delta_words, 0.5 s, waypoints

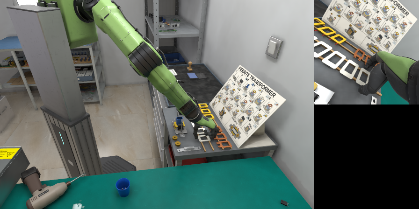R 222 644 715, 2 100 -1, 99 -2 12, 59, tips 15 10 124, 24 84 126, 7 84 125, -10 40 66. Base. Camera 1519, 0 54 84, 100 1 0

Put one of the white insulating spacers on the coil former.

R down 9 tipaway 3 close 2t500503500i500498500m500498500r500500500 B500500500
